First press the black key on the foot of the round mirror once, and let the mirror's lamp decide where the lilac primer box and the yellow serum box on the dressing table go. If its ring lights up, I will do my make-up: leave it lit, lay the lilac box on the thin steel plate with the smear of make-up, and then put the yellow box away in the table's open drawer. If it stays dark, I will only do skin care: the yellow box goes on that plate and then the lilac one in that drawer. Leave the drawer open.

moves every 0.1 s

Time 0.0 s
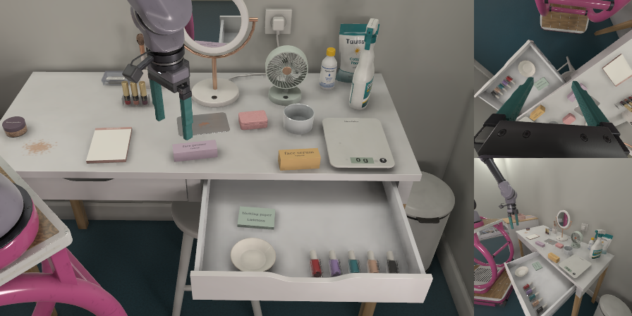C540 R467651456500600500430500571080e429506418

R499499500
R500501506
R501504516501498499500
R503508530502496498500
R505512542504495498500
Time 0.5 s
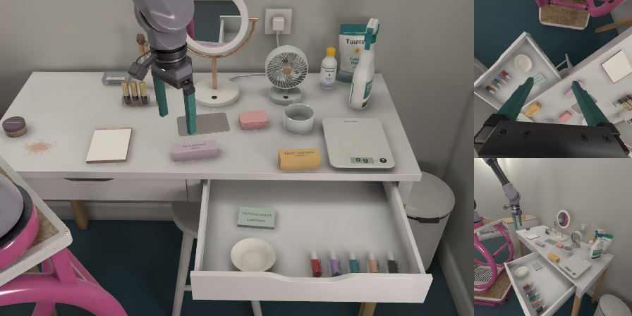C540 R468653466501600502427500569080e431508423

R506514549505494498500
R506515551505492497484
R506515551505491497500
R506514551506491497484
R506514551507491496500
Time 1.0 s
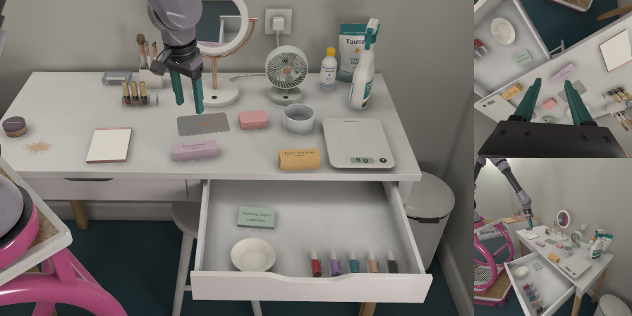C540 R472662494505599512417497556048e438519438

R506514551507491496484
R506514552507491496500
R507514552507491496484
R506514551507490497500
R505514551506490497484
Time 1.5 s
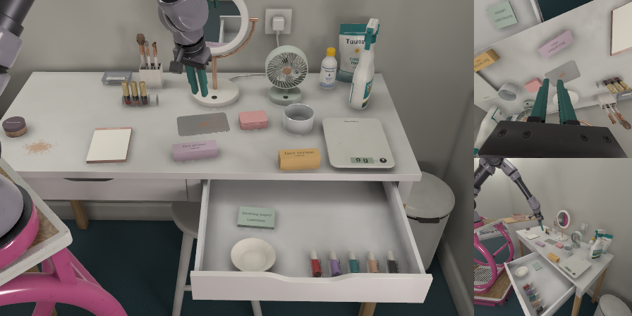C540 R475671523508597525408497540002e444532451

R506514551506491496500
R505514552507491496500
R506515550506492497500
R507516549506493497500
R505519548505493497500
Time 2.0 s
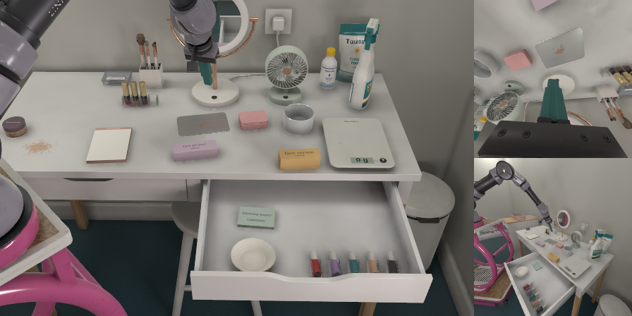C540 R478679549508593535404499526000e449550463

R504523547505493497500
R503528544
R503532540502499499500
R501532535
R500531528
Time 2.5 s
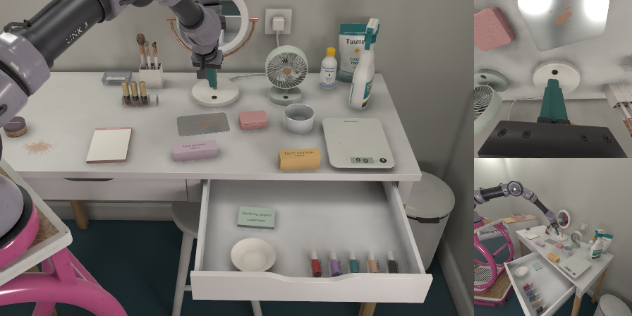C540 R480697574508591540402500520000e450576476

R500525520
R500518513
R501508507
R500502502
hold
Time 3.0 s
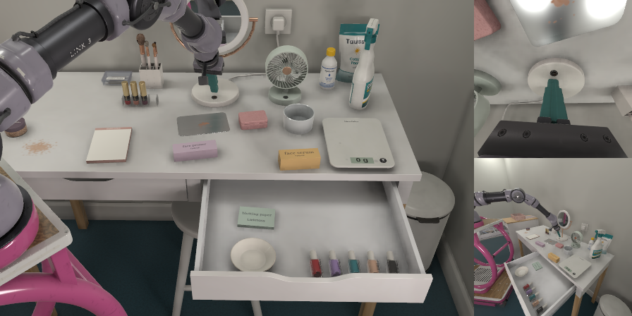C540 R480704579508591540402500520000e448589480

hold
hold
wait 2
R499497499
hold
hold
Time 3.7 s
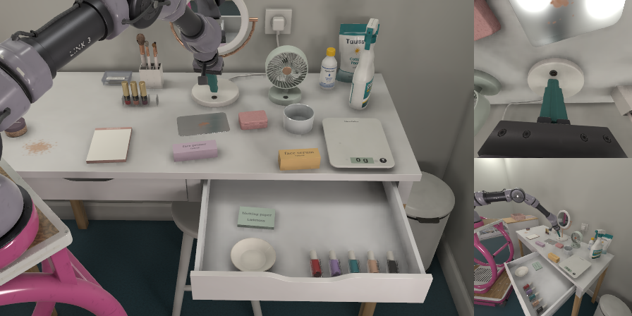C540 R480704579508591540402500520000e448589479

hold
R500500499
R500502499
R500504500
R499504500
R499504499
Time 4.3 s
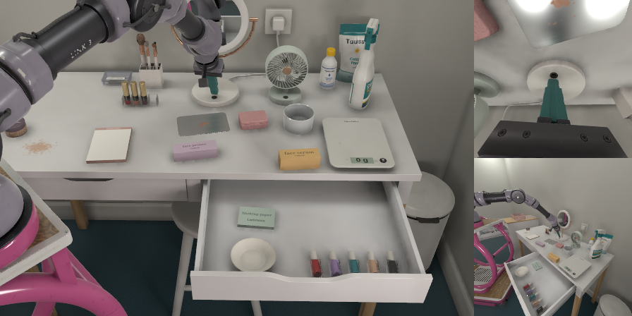C540 R480706579508591540402500520000e448590480

R500503499
R500504500
R499503500
R499502499
R500502499
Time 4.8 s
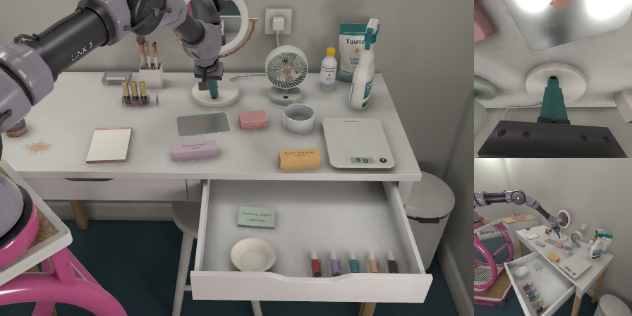C540 R480709579508591540402500520000e448592480

R500502499
R500502499
R499504499
R499499499
hold
hold
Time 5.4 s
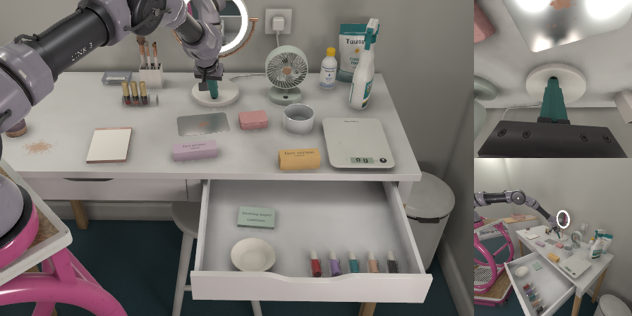C540 R480709579508591540402500520000e448593480

hold
hold
hold
R500489497
R500479494
R502470486498502501500
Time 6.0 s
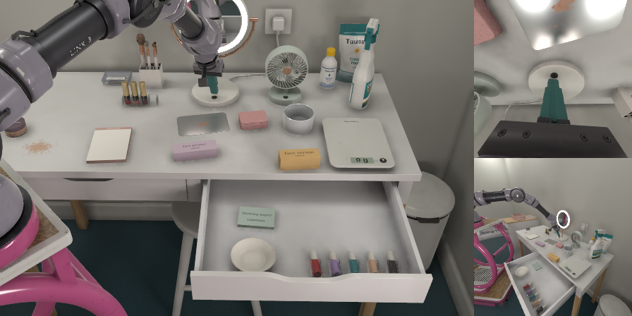C540 R480703577508591540402500521000e449588479

R505468477496505502500
R507473472494509502500
R508481469492513503500
R507486468491514503500
R508487469491512503500
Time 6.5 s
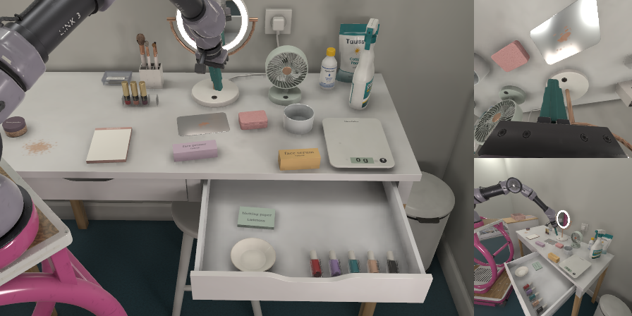C540 R485692561511596526408499540000e446571476

R505490476494508502500
R503493484497505501500
R501496491
R500497497499501500500
hold
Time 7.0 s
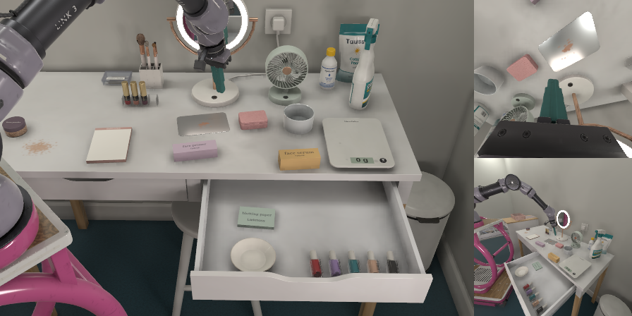C540 R486690555511597520411500546000e446567474

hold
R496499490499503501534
R492500479499508502540
R487500468498515503540
R484501459497521504540
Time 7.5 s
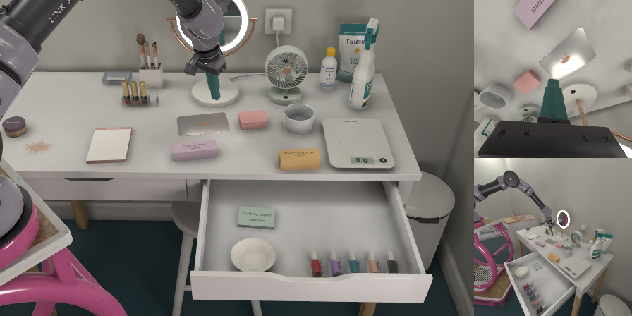C540 R483691547510598517418499557000e443562473

R482501456496524505540
R482502456496525505540
R482503455496525505528
R481505454496525506500
R483509459495525506500
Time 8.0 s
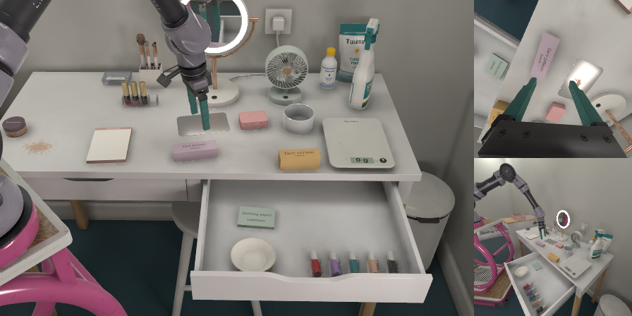C540 R474693522506600506453497588068e437551471

R486512467495524505500
R490514480497519504500
R495512490498512503500
R498506496499506502500
hold
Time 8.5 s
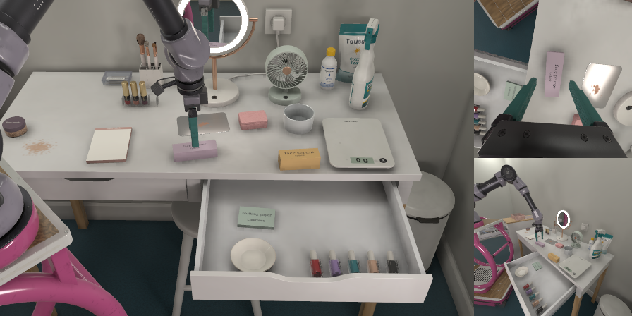C540 R470699513500600500482500598068e437553472

hold
hold
hold
R499499500
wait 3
R499507500
R499517500
R499523499
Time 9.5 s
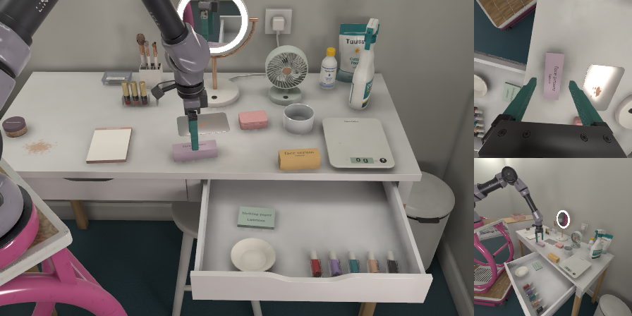C540 R469702513500600500482500598068e438556473

R500524500500500499492
R500520500
R499514500
hold
R499500499
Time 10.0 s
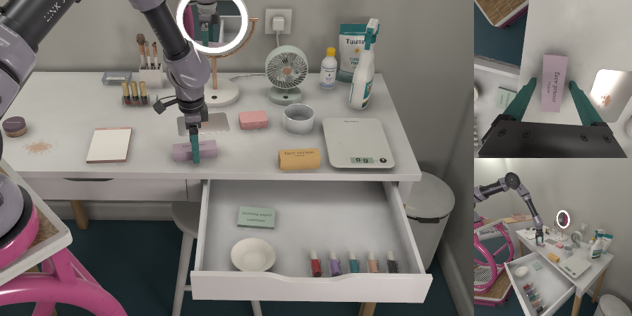C540 R469713513500600500482500598068e439564477

hold
hold
R500499500500500500472
hold
hold
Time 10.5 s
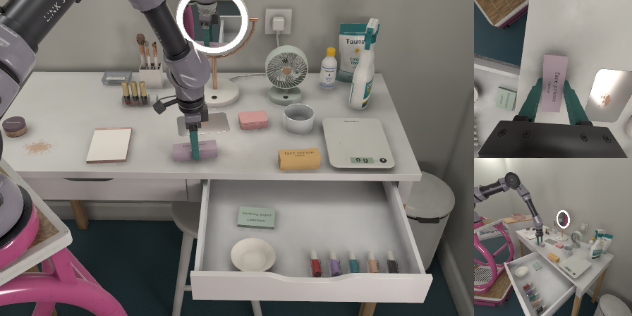C540 R469713513500600500482500598039e439564477

R499498499
R499492499500500500496
R499486500
R499481500
R500479499
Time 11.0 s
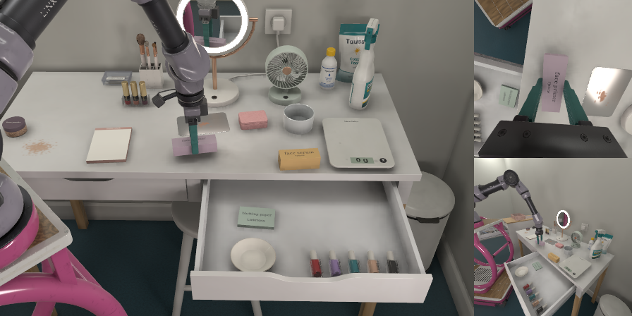C540 R469707513500600500482500598039e438560475

R500482499
R499488499
hold
hold
hold
hold
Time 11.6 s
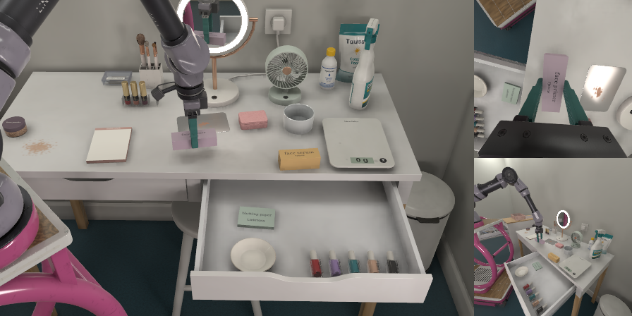C540 R469703513500600500482500598039e437556474

R500495509
R501492519
R502491530
R503491539
R503493545
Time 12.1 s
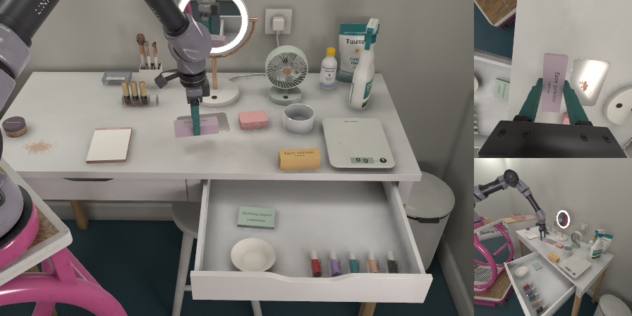C540 R470700526500600500482500598039e434560477

R504496546
R503501545501501500500
R503507540
R502516526
R501523513
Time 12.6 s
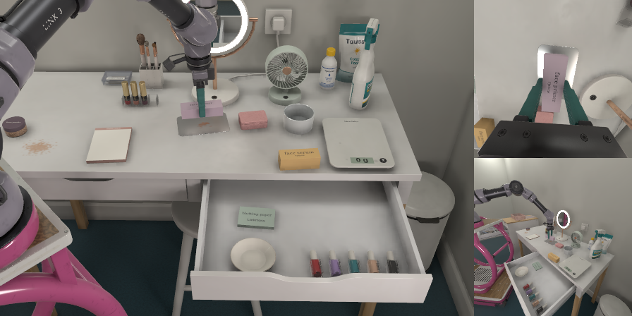C540 R472703547500600500483500599039e432577484

R500522505
R500516501
R499510499
R499507499500500500529
R500503499
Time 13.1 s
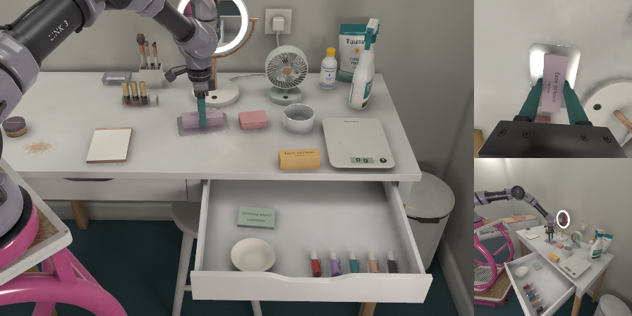C540 R472712549500600500483500599039e433585486

R500500499
hold
hold
hold
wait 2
R500488499
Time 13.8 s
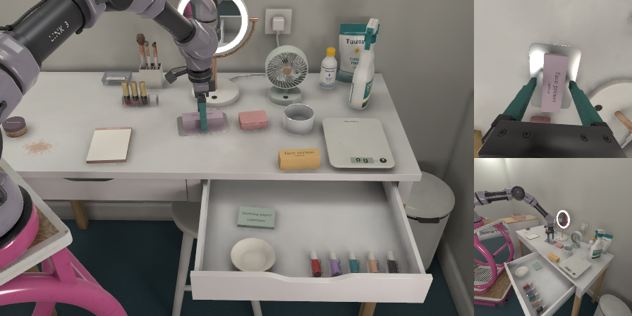C540 R472713549500600500483500599068e433586486

R500475499
R502462497
R507457494
R520464486
R532477477500501500500
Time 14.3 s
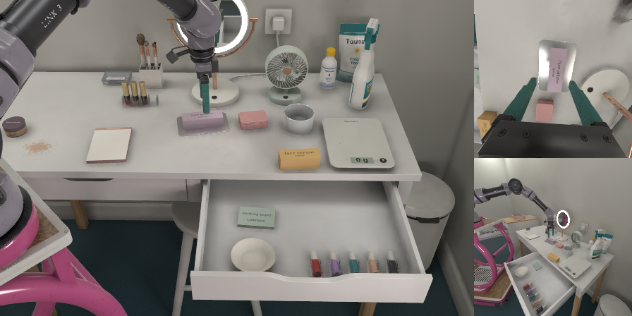C540 R475696547500600500483500599068e434572482

R539489471
R541495470500501500500
R543499469499502500500
R543499469500502500500
R542499469500502500500
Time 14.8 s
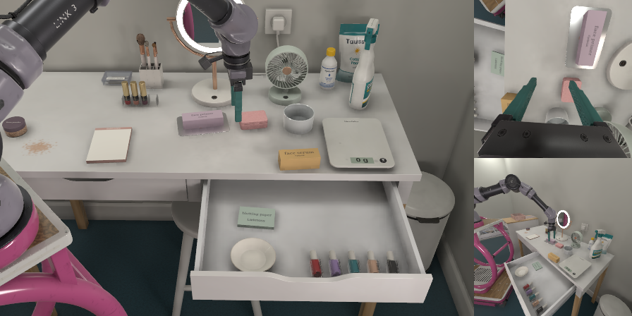C540 R500693530500600500486500599068e448569474

R542498469500502500500
R542499470500502500500
R543499469
R543499469500501499500
R542499470500502499500
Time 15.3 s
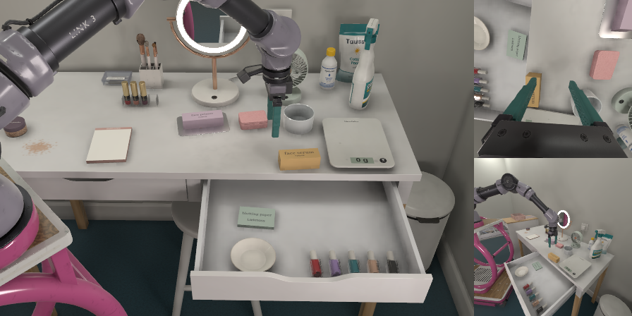C540 R524693513500600500489500599068e463571464

R537502473
R531506477500501500500
R521508485500501500500
R512508492
R503505497
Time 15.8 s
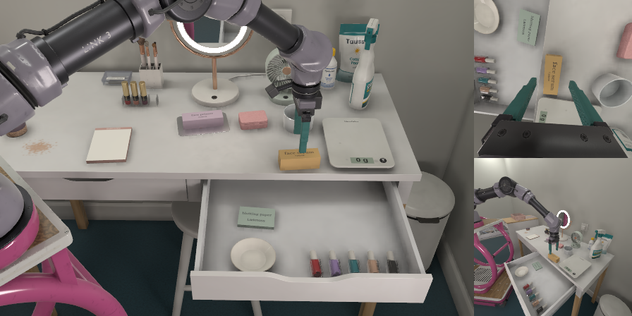C540 R539697503500600500491500600068e472578458

R500500499
hold
R499498500
R499500500
R499509500
R499519500
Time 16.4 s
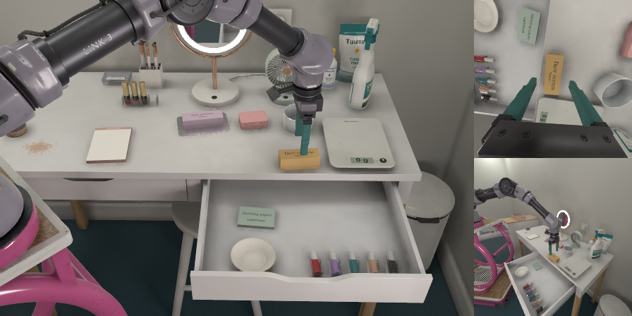C540 R539699503500600500491500600068e473580458

R499526499
R499528500500500500492
R499524500
R499516500
R499507500
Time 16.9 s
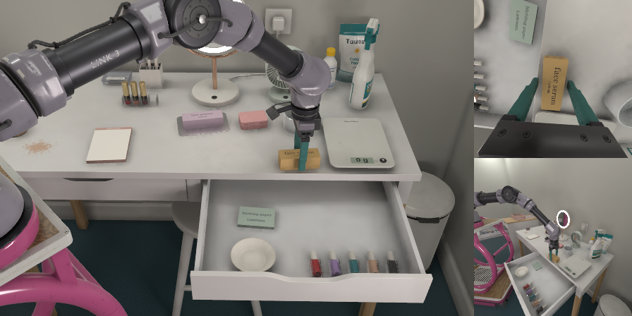C540 R539712503499600500491500600060e475591459

hold
hold
R499498500500500499476
hold
hold
